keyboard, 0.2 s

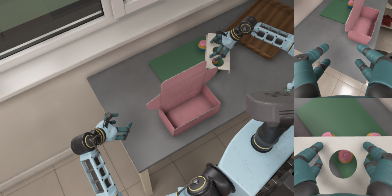R 280 1116 944, -54 83 9, 15 0 99, 78, tips 19 -47 131, 19 47 131, -19 48 131, -19 -48 131. L -169 1009 487, 46 63 63, 81 0 -59, 55, tips 19 36 131, 19 -36 131, -19 -36 131, -19 36 131. Base. Camera 2031, -5 86 51, 100 6 0

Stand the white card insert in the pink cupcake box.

R> x1 middle 0 -1 -1 ring 0 1 0 B -4 -2 -0.6
